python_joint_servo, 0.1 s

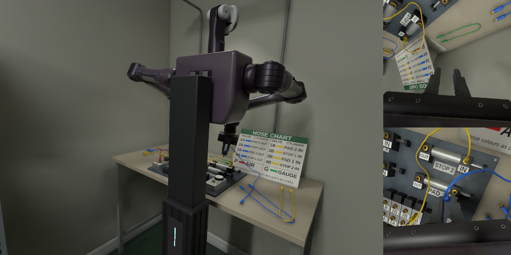R joints 84 9 -110 110 -60 -22 164, 327 75 1008, 12 23 -97, 39 -90 -17, 12. L joints 51 106 -75 121 -24 18 66, 430 349 1129, 50 -49 -71, 71 71 1, 24. Torso joints 911. Base. Camera -677 -467 1339, 77 62 -16, 63 -78 4
right.servo_j([1.457, 0.163, -1.918, 1.925, -1.040, -0.382, 2.854])
right.gripper.move(0.012)
left.servo_j([0.885, 1.856, -1.309, 2.108, -0.425, 0.315, 1.147])
left.gripper.move(0.024)
torso.move(0.911)
base.move(0.000, 0.000, 0.000)

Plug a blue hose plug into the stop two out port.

right.servo_j([1.457, 0.007, -1.944, 1.782, -0.994, -0.534, 2.799])
right.gripper.move(0.000)
